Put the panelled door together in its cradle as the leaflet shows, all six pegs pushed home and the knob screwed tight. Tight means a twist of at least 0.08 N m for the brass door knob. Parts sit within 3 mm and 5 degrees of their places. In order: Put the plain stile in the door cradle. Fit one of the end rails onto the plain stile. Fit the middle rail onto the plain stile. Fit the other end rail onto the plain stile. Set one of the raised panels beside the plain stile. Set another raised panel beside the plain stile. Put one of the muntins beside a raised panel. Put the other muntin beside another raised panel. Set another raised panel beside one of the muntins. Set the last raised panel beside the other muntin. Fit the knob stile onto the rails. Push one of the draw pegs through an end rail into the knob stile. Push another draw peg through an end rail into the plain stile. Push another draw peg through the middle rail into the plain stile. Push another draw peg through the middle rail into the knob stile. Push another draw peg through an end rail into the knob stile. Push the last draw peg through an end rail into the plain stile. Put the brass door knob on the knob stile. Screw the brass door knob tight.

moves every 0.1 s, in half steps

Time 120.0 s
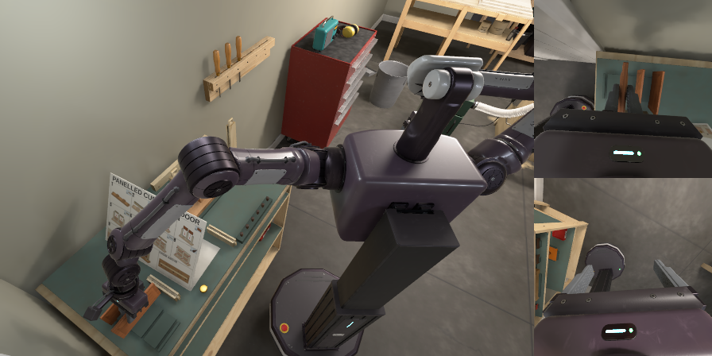C549 R658685462500600500600500500110e698591404 L414715301485595473414500550013e478596336

hold
hold
L500488515501508498500
L496478532502518494500
L493470550501526490500
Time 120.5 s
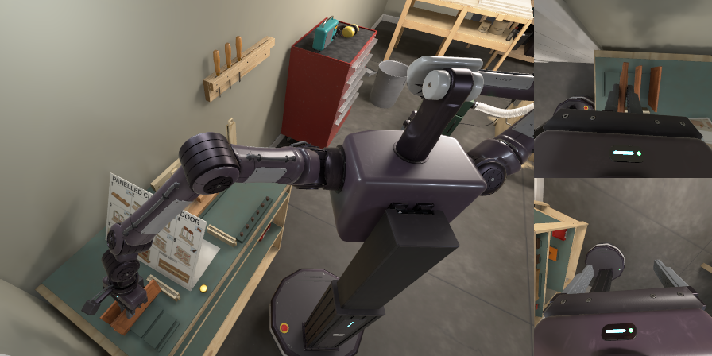C549 R658685462500600500600500500110e698591404 L413713304485595474417502556013e478594338

L493466564501530488500
L492462570501532488500
L492460570503534488500
L492462570503536488500
L490462570503536490500
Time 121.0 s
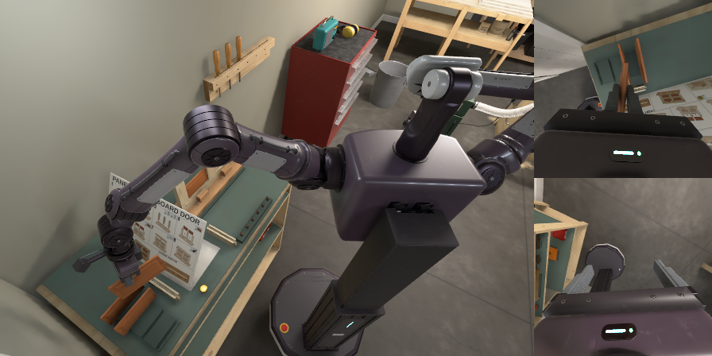C549 R658685462500600500600500500110e698591404 L410703324489597480440510579013e479587347

L490460570503534490500
L492460570503534490500
L492460570504536491500
L491462572504536491500
L490460570504534491500
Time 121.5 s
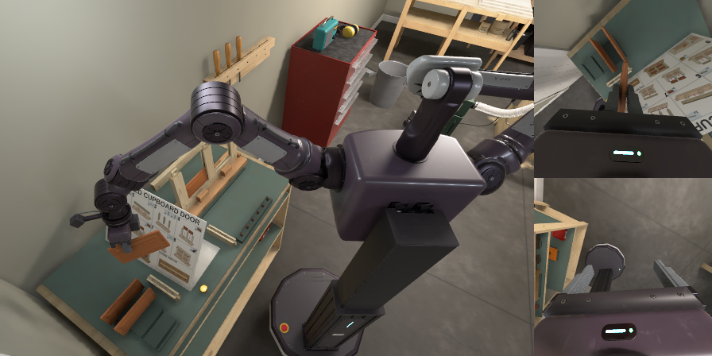C549 R658685462500600500600500500110e698591404 L407693344491599486471511595013e480581357

L490460570504534491500
L492462570504536493500
L494462571504536493500
L498462572506534493500
L500464572506534493500
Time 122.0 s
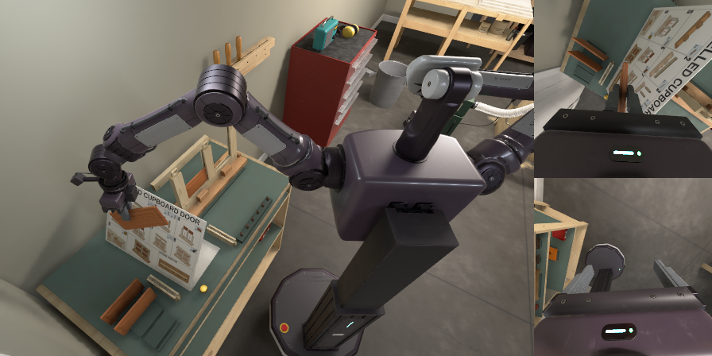C549 R658685462500600500600500500110e699591404 L404682365495600491505509599013e482578366

L501466575506536493500
L501466575506536493500
L505468574505536495500
L507470574505536495500
L514472574507536496500
